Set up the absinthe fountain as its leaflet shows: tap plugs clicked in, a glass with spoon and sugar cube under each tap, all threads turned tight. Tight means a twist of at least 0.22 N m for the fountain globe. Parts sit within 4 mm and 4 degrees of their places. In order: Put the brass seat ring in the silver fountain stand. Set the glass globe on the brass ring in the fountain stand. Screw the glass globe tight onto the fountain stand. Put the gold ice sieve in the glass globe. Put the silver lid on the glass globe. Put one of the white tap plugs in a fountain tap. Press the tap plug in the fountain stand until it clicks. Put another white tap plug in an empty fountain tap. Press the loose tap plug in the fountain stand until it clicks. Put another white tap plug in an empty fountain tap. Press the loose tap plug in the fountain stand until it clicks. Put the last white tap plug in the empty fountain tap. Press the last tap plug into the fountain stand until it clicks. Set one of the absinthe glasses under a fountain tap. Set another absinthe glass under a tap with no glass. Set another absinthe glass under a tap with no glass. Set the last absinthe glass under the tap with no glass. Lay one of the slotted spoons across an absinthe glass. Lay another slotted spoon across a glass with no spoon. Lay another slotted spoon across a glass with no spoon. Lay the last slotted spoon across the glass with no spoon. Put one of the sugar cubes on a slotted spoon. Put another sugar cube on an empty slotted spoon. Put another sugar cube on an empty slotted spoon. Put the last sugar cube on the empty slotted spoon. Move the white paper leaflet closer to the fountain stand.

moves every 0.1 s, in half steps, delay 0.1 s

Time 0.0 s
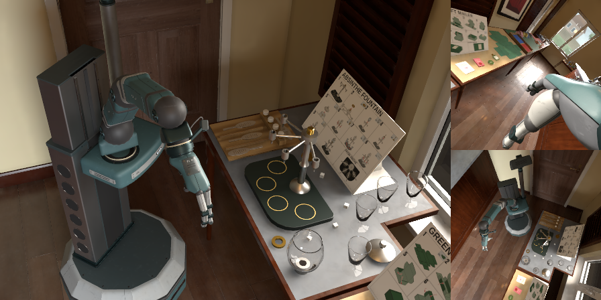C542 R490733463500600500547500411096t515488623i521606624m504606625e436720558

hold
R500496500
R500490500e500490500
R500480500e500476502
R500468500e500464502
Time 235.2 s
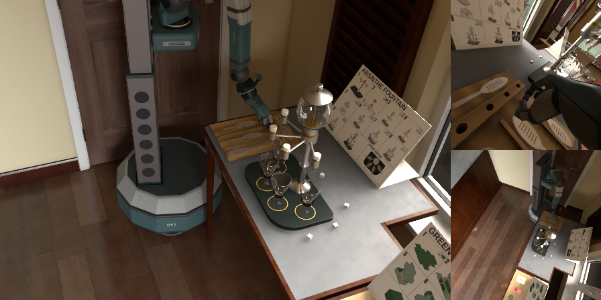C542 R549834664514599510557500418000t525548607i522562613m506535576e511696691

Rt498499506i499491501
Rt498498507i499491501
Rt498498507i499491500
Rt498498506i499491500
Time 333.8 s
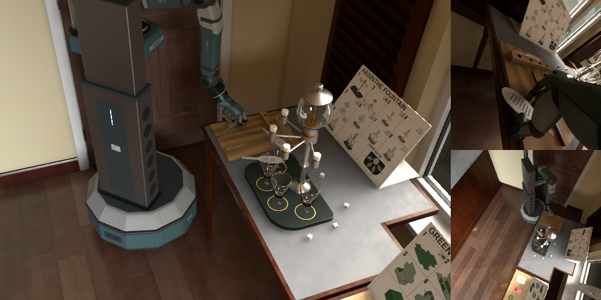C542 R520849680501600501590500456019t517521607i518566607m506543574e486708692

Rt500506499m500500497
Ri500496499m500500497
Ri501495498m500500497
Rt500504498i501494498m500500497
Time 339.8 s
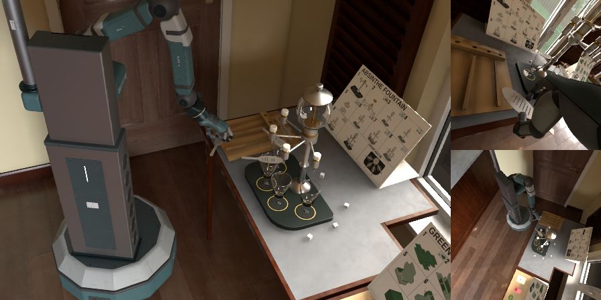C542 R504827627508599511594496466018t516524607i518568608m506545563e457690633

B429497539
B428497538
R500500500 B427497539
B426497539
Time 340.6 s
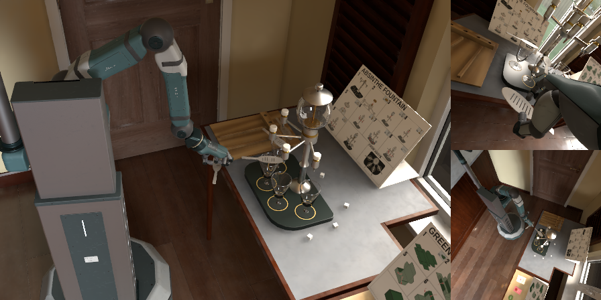C542 R503827592505599512599497490018t516524607i518568608m506545563e456690586

B425497540
B425497540
B426497540
B428497539
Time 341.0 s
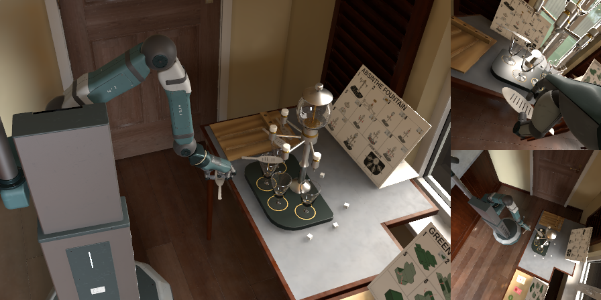C542 R506827574503599513600497503018t516524607i518568608m506545563e459690563

B429497538
B430497537
B432497536
B433497535
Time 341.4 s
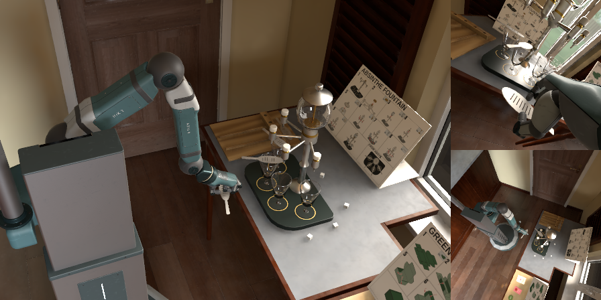C542 R510827557502599513599497515018t516524607i518568608m506545563e466690541

B435498534
B438498532
B440498532
B443498531
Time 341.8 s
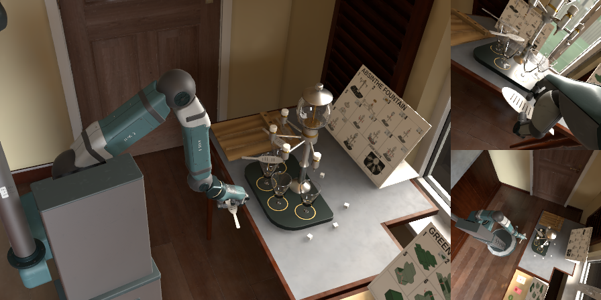C542 R516827543500599513597497525018t516524607i518568608m506545563e474690521

B446498529
B448498527
B451498525
B454499523
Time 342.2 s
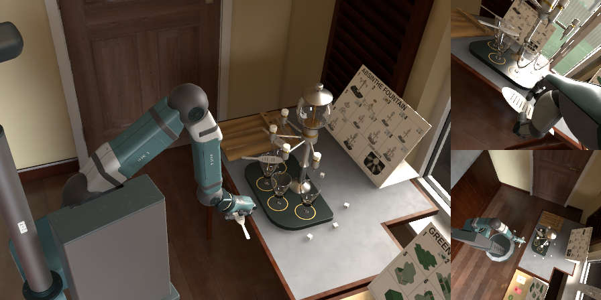C542 R522827532499599513594497534018t516524607i517568608m506545563e482690506

B458499520
B461499519
B465499518
R502500498 B468499515
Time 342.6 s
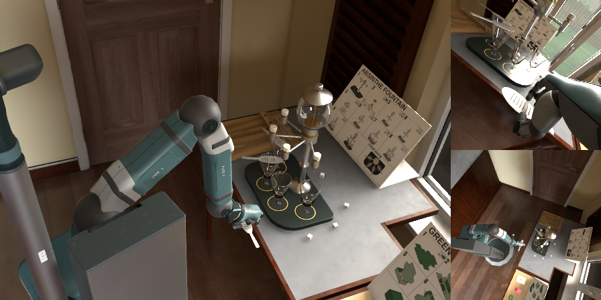C542 R528827523498599513591497541018t516524607i517568608m506545563e490690494

B472499513
R500498500 B476500510
B480500508
B484500507
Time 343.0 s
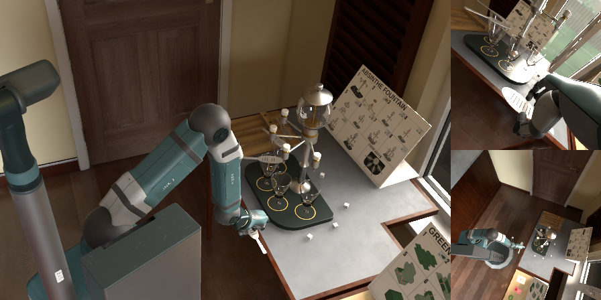C542 R532827518497599513590497544018t516524607i517568608m506545563e496690486

B488500506
B492500505
hold
hold
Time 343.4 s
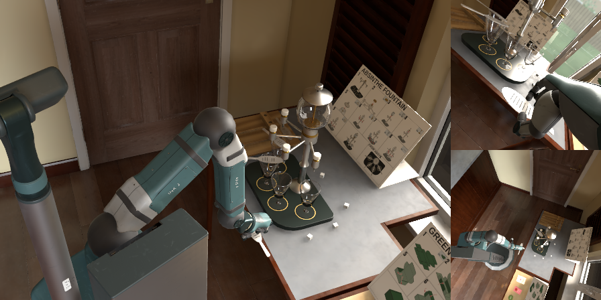C542 R534827515497599513589497546018t516524607i517568608m506545563e499689483

hold
R500500500
hold
hold
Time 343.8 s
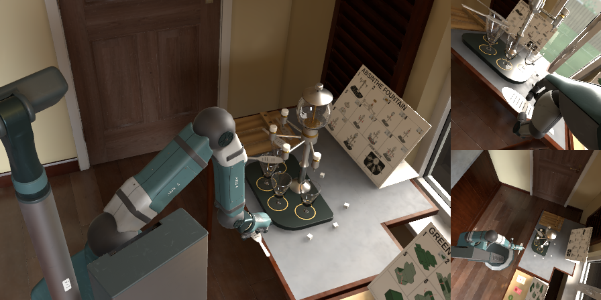C542 R534827516497599513589497546018t516524607i517568608m506545563e499690483

R502498502
R514490510504504501500
R527482518508510501500
R545470530512514502500
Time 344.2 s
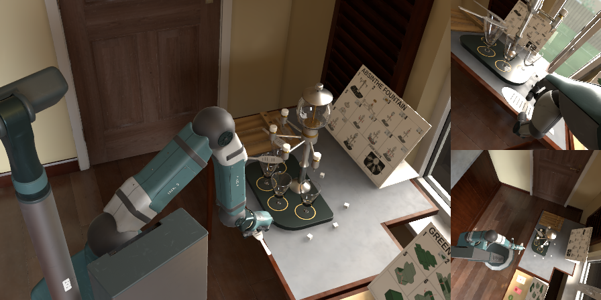C542 R536826517497599515590496544018t516524607i517568608m506545563e498689483

R560460535514518502500
R572452536516520502500
R576450533514518502500
R576456537513516504500
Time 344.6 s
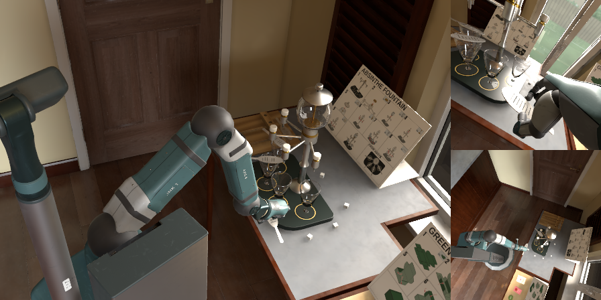C542 R549817526498596526595494531018t516524607i517568608m506545563e498687481

R578464547513516504500
R582472562517518506500
R584476572519518507500
R578482573517516507500
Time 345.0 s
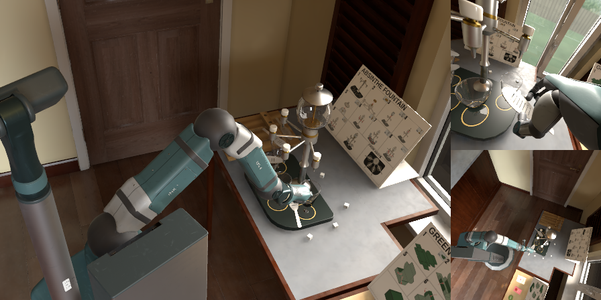C542 R567809538497593537598496518018t516524607i517568608m506545563e499689481

R569488568517516506500
R553492555515512504500
R537494541510508502500
R519496521506506501500
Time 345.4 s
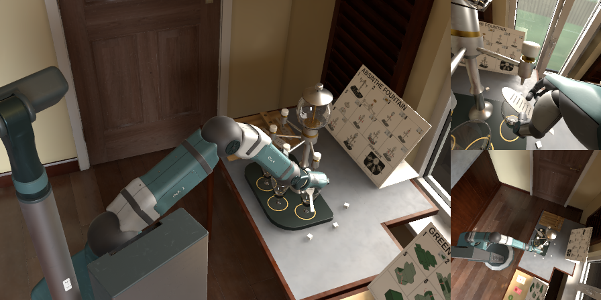C542 R580807553497588547600500507018t516524607i517568608m506545563e503698486

R507500505
hold
R500500500
Rt501507497i501491497
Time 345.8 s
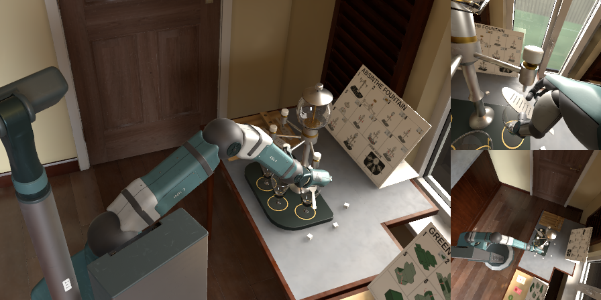C542 R582806554497587549600500506018t516524607i517568608m506545563e504701487

R500508498502500500500t501506497i501493497
R500516498502502498500t501504498i501494498
R502520498t500502498i500496498
R500520498t499501499i500497499m500499502
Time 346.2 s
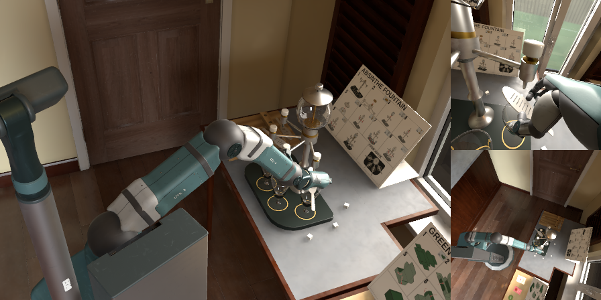C542 R582809554498587550600499505018t517524607i517568608m506545563e504702487

R500516500m500499503
R500514500m500499504
R500512500
R500508500
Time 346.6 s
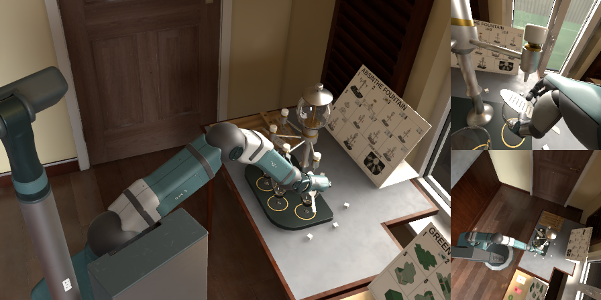C542 R582812554498587550600499505017t516524607i517568608m506544566e505704488

R500504500
R500504498
hold
hold
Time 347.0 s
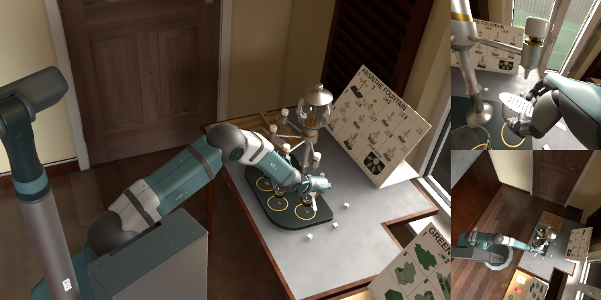C542 R582814554498587550600499505017t516524607i517568608m506544567e506706488

hold
R498500500500500500500
hold
R496498501
R496498501498498500500
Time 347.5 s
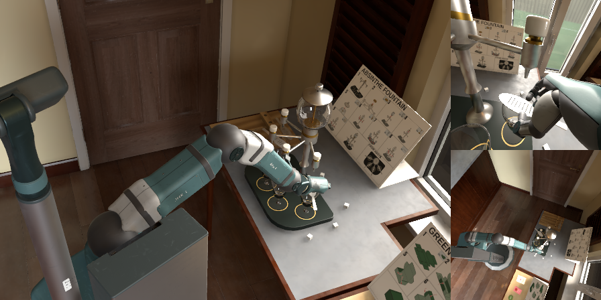C542 R582814554498587550600499505017t516524607i517568608m506544567e506706488

hold
hold
Rt500500499m500500501
Ri500499500
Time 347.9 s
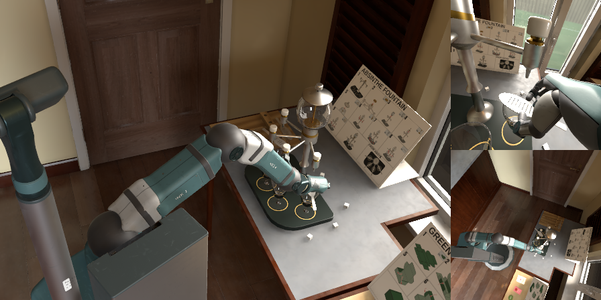C542 R581814554498587549600499506017t516524607i517568608m506544567e505705488

Rt500499500i500501500m500500499
Rt500497500i500504500m500500499
Rt499496501i499505500
Rt500498500m500500503
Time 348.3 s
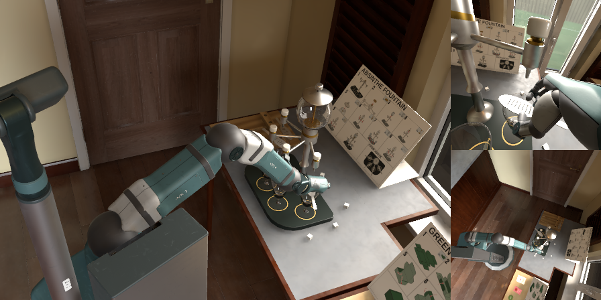C542 R581814554498587549600499506020t516522607i517570608m506544567e505705488

Rm500499505
Ri500501499m500500506
R500498500m500500504
R500482500
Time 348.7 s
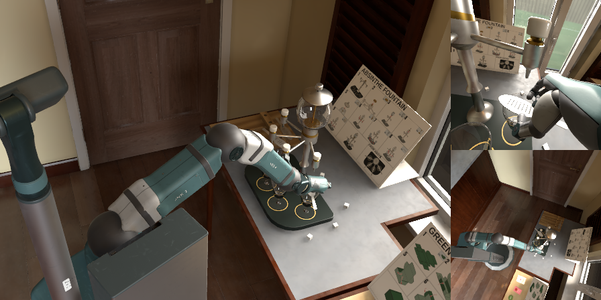C542 R581813554498587549600499506023t516520607i516573608m506544572e505705488

R498468498m500500501
R490466498m500500501
R477472493500498500500
R458484490498496500500
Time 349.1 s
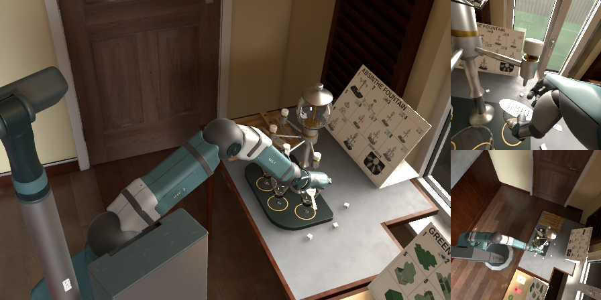C542 R580807554498587549600499506023t516520607i516573608m506544574e504701487

R437494485496494501500
R412504479496490501500
R393512476496488501500
R381518478494486501500
